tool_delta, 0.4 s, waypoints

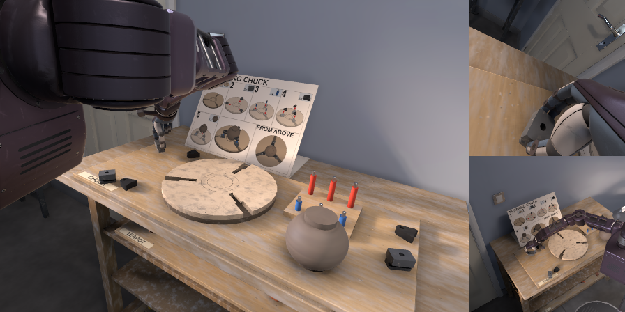R -225 339 867, 1 100 1, -42 -1 91, 34, tips 13 12 105, 20 59 105, 5 59 105, -8 34 51, -17 33 46. Base. Camera 1239, 2 40 92, 100 -5 0

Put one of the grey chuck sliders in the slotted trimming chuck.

R509412480498494449485t502531491i498483495m499484494r500500498l500500498 B500500500
